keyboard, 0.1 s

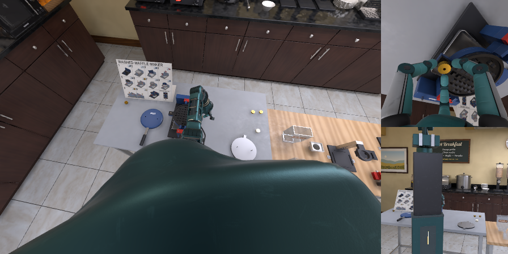R 71 767 451, -15 99 2, -99 -15 6, 36, tips 0 -26 152, 23 13 153, -23 13 153. Base. Camera 902, 0 90 43, 100 0 0

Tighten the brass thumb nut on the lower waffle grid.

> f1 i2 q12 x1
